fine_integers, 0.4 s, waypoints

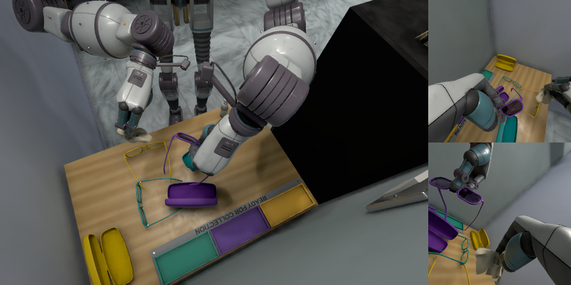R 602 -161 199, 40 -38 -84, 85 -19 49, 0, tips 21 48 153, 25 67 155, 9 56 79. L 679 20 238, -50 -17 -85, -82 42 40, 0, tips 21 -47 152, 35 -63 155, 9 -66 154. Base. Camera 908 -6 743, -42 10 -90, 11 99 6
60152,-16134,19900,20611,15346,1309,0,2073,4787,15305,2464,6709,15528,869,5562,7880,67929,1984,23754,14485,-21630,-1952,0,2061,-4706,15211,3487,-6273,15465,922,-6567,15402,0,0,0

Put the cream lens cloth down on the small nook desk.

61930,-22102,17478,23932,14502,905,0,2291,6042,14907,2658,5491,15108,869,5562,7939,67942,2001,23733,14481,-21628,-1962,1,2467,-7313,14115,3013,-4891,14863,757,-5271,14711,-2,-3,1
